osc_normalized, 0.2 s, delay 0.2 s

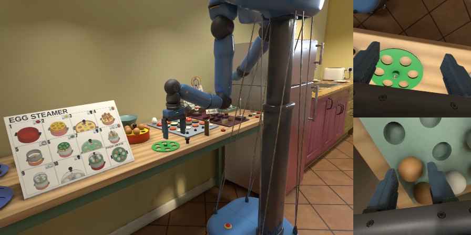R 616 -444 60, 1 5 -100, 19 98 5, 46. L 121 513 107, 0 1 -100, 0 100 1, 94. Base. Camera -676 1122 446, 76 -60 -25, -63 -78 -5

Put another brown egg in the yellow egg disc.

[-0.002, 0.001, -0.019, 0.000, 0.000, 0.000, 0.29, 0.000, 0.000, 0.000, 0.000, 0.000, 0.000, -1.00, 0.000, 0.000, 0.000]
